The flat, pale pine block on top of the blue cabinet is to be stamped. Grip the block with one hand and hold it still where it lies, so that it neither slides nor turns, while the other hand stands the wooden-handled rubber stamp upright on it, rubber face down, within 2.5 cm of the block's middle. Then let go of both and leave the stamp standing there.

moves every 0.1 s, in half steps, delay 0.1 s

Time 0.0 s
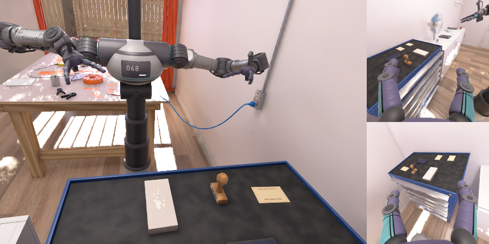C529 R439548390567537436428514432083t500450596i508549597m492549597e359538439 L556551427435521427428513568083t500550596i508451597m492451597e558562503

hold
R518504492501504503500 L495500479503496499500t500496500i500504500m500504500
R547510475502510505500 L485500447507488499500t500493500i500507500m500507500
R573518462503514506500 L479502421509482500500t500490500i500510500m500510500
R584522457503514506500 L475502407512478499500t500489500i500510500m500510500
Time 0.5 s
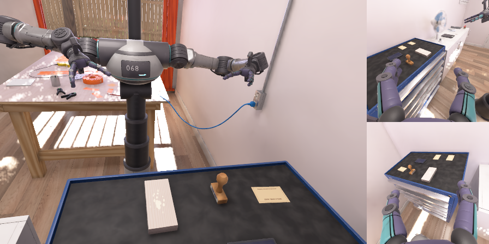C529 R445550387563540433424512436083t500450596i508549597m492549597e363532434 L554551419439524425424511565077t500545596i508456597m492456597e559559501

R590524455502516508500 L473504402512478499500i500504500m500504500
R589526452502518508500 L472506401512478499500t500493501i500506501m500506501
R589530452502516508500 L474510400512476499500t500505500i500501500m500501500
R587532451502516508500 L474512400512476499500t500503500i500504500m500504500
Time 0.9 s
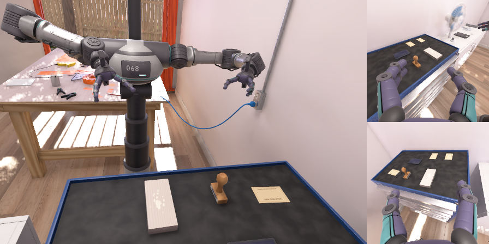C529 R464556377552545427416509446083t500450596i508549597m492549597e386523418 L548553398452531418415506552060t500535597i508464597m492464597e562548490

R585536452502516508500 L474516400512476499500t500500499
R581540450502516508500e610528473 L475522403512478499500t500496499
R575546449504516509500 L475530407512478499500t500492500i500504500m500504500
R568552450505516507500 L475536412512478499500t500482499i500513499m500513499
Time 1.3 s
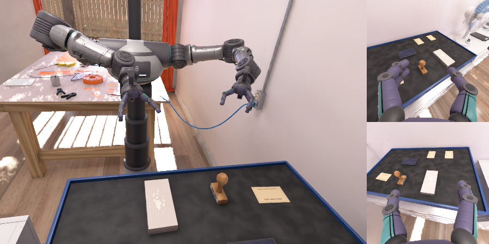C529 R482564366540549423410504457083t500450596i508549597m492549597e410525410 L543557376466539414407502537058t500536596i508467597m492467597e559536471

R554552454503516506500 L479540425512480499500t500499500i500499500m500499500
R538550459502514505500 L485542440510482498500
R522538471500508504500 L489534460505488498500t500508500
R509524482499504502500 L493520480503494499500
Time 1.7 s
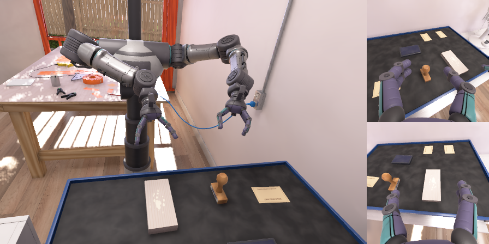C529 R493576357529553420406501467083t500450596i508549597m492549597e429535409 L540566361479546414403500524052t500531596i508468597m492468597e550532453

R502510492 L497510494
R499502497500502500500 L498504499500498500500
L500500500
hold
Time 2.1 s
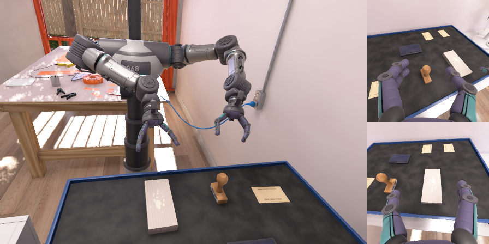C529 R493578355527553420405500468083t500450596i508549597m492549597e432538409 L539569359481547414402500522056t500534596i508467597m492467597e548533450

R499498502
hold
R500500500 L499500502
R500512500e500512500 L499510502e500512500
R499528502e498530499 L500526500e500528500
R499542502e498542499 L500542500e501542498
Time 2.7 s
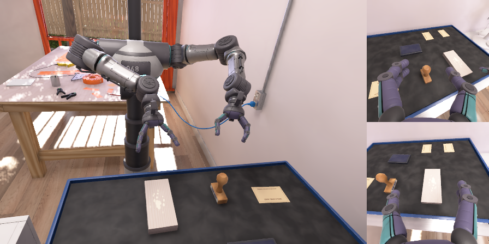C529 R493579355527553420405500468083t500450596i508549597m492549597e432539409 L539569359481547414402500522056t500534596i508467597m492467597e548533450

R500548500e501546498 L500550500e501548498
R500548500e503546499 L500550500e501548498
R500542500e500542500 L500542500e500542500
R500528500e499534502 L499528502e499534502
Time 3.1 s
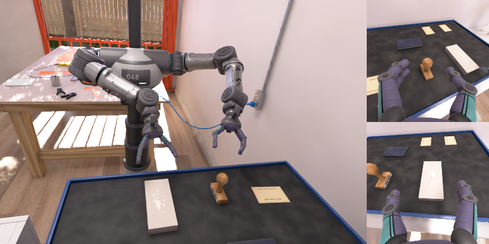C529 R493589355527553420405500468083t500450596i508549597m492549597e432549409 L539580359481547414402500522056t500534596i508467597m492467597e548543449

R499512502e497518501
hold
hold
hold
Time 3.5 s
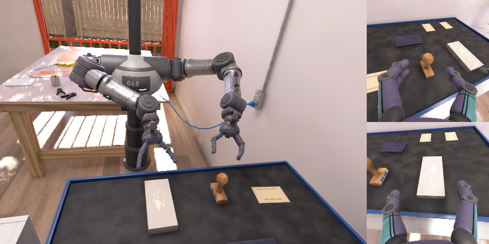C529 R493592355527553420405500468083t500450596i508549597m492549597e432553409 L539583359481547414402500522056t500534596i508467597m492467597e548547450

hold
R501518489t500501500i500499500m500499500 L495516484t500498500i500501500m500501500
R503536477 L490532468i500499500m500499500
R503544474 L490538459t500492500i500505500m500505500
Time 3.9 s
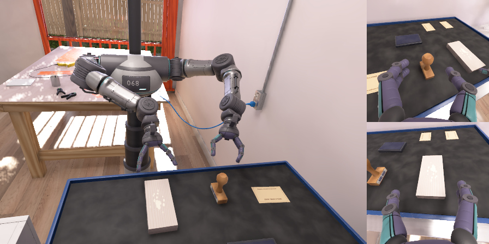C529 R493595354527553420405500468083t500451596i508548597m492548597e433554409 L538586357481547414402500522055t500533596i508467597m492467597e547549448

R502542479 L489536460t500500499i500500499m500500499
R501536485 L490528468t500500499i500503500m500503500
R501530489 L492520473t500493499i500507500m500507500
R501518494 L494510481t500501500i500501500m500501500
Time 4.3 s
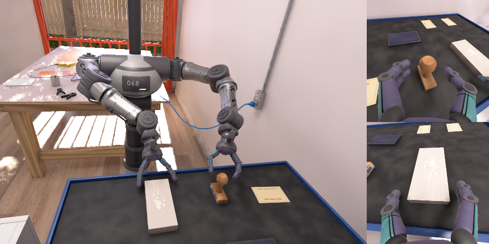C529 R494604349527553420405500468083t500451596i508548597m492548597e436562410 L536593349481547414402500522050t500530596i508469597m492469597e543558441

R501508498 L498504492t500498501i500503500m500503500
Lt500504501i500498500m500498500
L500500500t500502500
hold
hold
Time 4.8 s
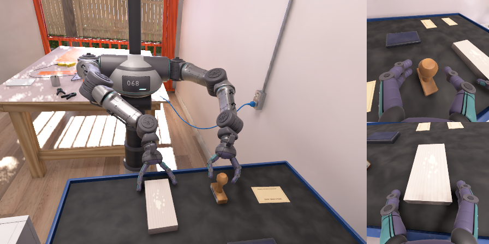C529 R494606349527553420405500468083t500451596i508548597m492548597e438565410 L536594347481547414402500522048t500530596i508471597m492471597e540560438

Rt500502500i500499500m500499500 Lt500498500i500501500m500501500
Rt500505500i500495500m500495500 Lt500495500i500505500m500505500
hold
Rt500504500i500496500m500496500 Lt500495500i500505500m500505500
Rt500504500i500496500m500496500 Lt500495500i500505500m500505500
Ri500496500m500496500 Lt500495500i500505500m500505500
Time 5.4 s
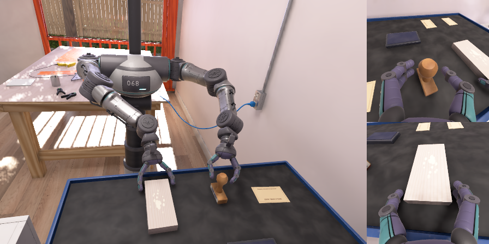C529 R494606349527553420405500468075t500456596i508543597m492543597e437564410 L536594347481547414402500522040t500526596i508475597m492475597e540561438

Rt500503500i500496500m500496500 Lt500495500i500505500m500505500
Rt500502500i500496500m500496500 Lt500495500i500505500m500505500
Rt500503500i500496500m500496500 Lt500495500i500506500m500506500
Ri500496500m500496500 Lt500495500i500506500m500506500
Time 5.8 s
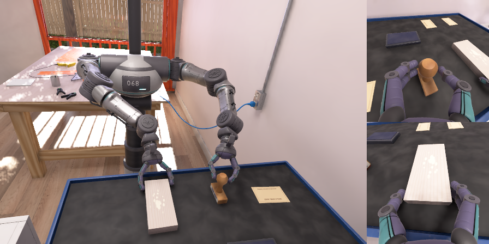C529 R494606349527553420405500468067t500460596i508538597m492538597e437564410 L536594347481547414402500522028t500520596i508480597m492480597e540561438

Rt500503500i500496500m500496500 Lt500500499i500501500m500506500
Rt500498500i500501500m500496500 Lt500496499i500504499m500503499
Rt500501500i500499500m500499500 Lt500489496i500508497m500507497
Rt500508500i500494500m500495500 Lt500485496i500511497m500508497
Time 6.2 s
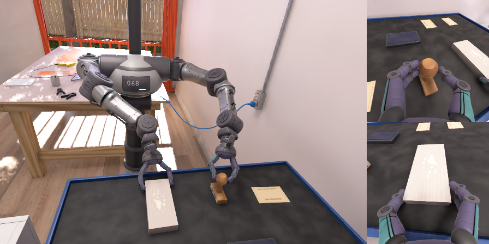C529 R494606349527553420405500468063t500461596i508536597m492535597e437564410 L536594347481547414402500522025t500519596i508482597m492484598e540561438

Rt500517500i500488500m500490500 Li500510497
Rt500519500i500485500m500486500 Lt500487496
Rm500486500
Rt500518499i500483499m500484499
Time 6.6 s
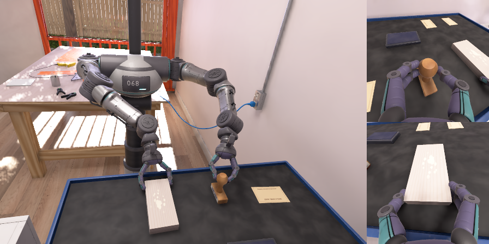C529 R494606349527553420405500468060t500464596i508535597m492535597e437565410 L536594347481547414402500522023t500517596i508483597m492484597e540561438

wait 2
R500502500 L494480499
R500504500 L488460496
L472452492500502500500
L456456485
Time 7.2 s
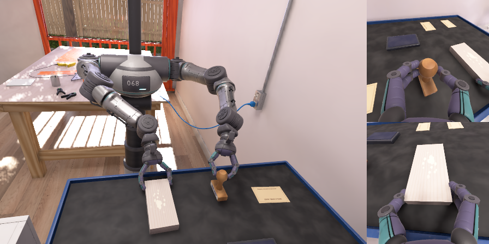C529 R494606349527553420405500468059t500464596i508535597m492535597e438565410 L535590347481547414402500522023t500517596i508483597m492484597e539558438

L437462478500504500500
L424472473500506500500
L416484471500506500500
L416492471500504500500
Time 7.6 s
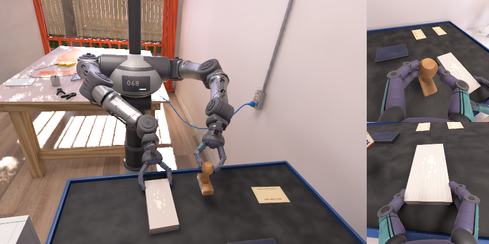C529 R494606349527553419405500468059t500464596i508535597m492535597e438565410 L522582342478547414403500525023t500517596i508483597m492484597e532552434

L421502474500504500500
L429510476500504500500
L442514480500504500500
L454514484500504500500
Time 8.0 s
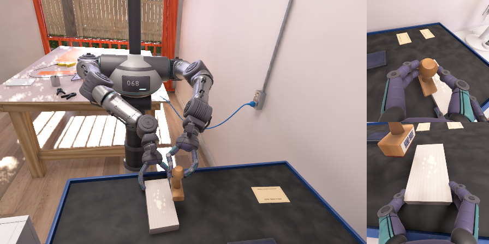C529 R494606349527553419405500468059t500464596i508535597m492535597e438565410 L505582336475547415404500528023t500517596i508483597m492484597e519554428

L472512489
L487508495
L496504498
hold
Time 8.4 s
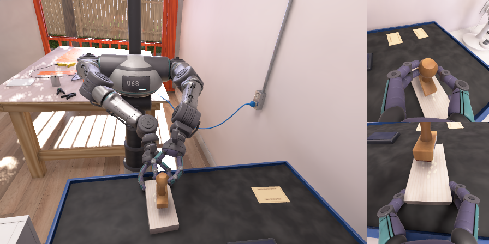C529 R494606349527553419405500468059t500464596i508535597m492535597e438565410 L498585334474547416405500530023t500517596i508483597m492484597e512559425

hold
hold
L500510500
L500522500
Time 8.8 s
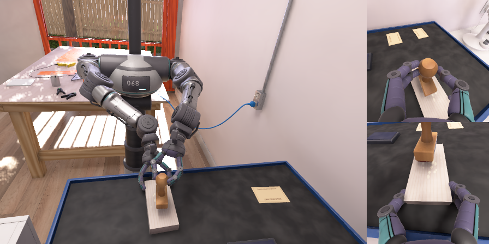C529 R494606349527553419405500468059t500464596i508535597m492535597e438565410 L498585334474547416405500530023t500517596i508483597m492484597e512559425

L500524500
L500518500
L500510500
hold
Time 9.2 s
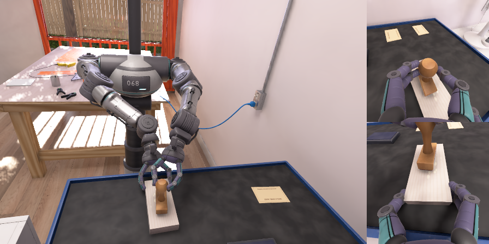C529 R494606349527553419405500468059t500464596i508535597m492535597e438565410 L499589334474547416404500530022t500517596i508483597m492485597e512562425

Lt500486495i500512496m500510497
Lt500485494i500514496m500511497
Lt500488496i500511497m500509498
Lt500496499i500504499m500503499
Lt500501500i500499500m500499500
hold
Lt500501500i500499500m500499500
Lt500501500i500499500m500498500
Lt500503500i500497500m500497500
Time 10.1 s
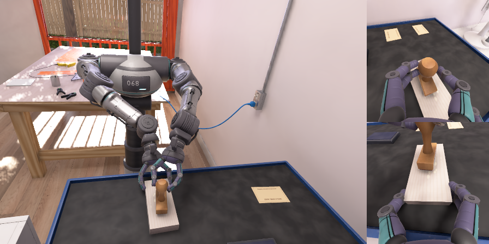C529 R494606349527553419405500468059t500464596i508535597m492535597e438565410 L499590334474547416404500530026t500519596i508481597m492483597e512562425

Lt500506500i500494500m500493500
Lt500507500i500493500m500491500
hold
hold
